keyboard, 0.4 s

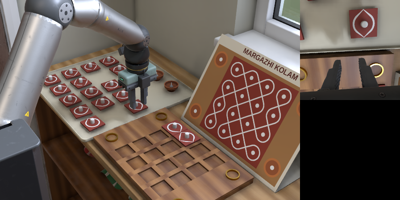R -40 772 1130, 0 100 1, 80 -1 60, 31. Camera 851, 0 56 83, 100 0 0

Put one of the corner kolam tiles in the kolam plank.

> a86 f3 w64 q1
